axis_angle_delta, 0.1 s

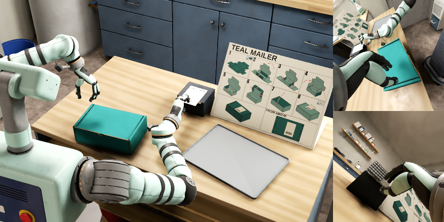R 694 -234 82, 86 -13 -50, 49 -8 87, 22, tips 13 22 105, 17 56 105, 3 56 105. L 512 90 170, -25 14 -96, -24 95 21, 30, tips 13 -18 104, 18 -60 105, 3 -60 105. Base. Camera -663 -680 1178, 73 28 -62, 34 -94 -2

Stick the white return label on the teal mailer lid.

right position: 2.2 -0.2 -0.4; rotation: -0.40 0.91 0.04 0.1; gripper: 2.2; thumb: 0.0 0.0 0.0; index: 0.0 0.0 0.0; middle: 0.0 0.0 -0.1
left position: 0.1 0.0 0.0; rotation: -0.50 0.86 0.07 0.1; thumb: 0.0 0.0 0.0; index: 0.0 0.1 0.0; middle: 0.0 0.1 0.0
base: 0.0 0.0 0.0
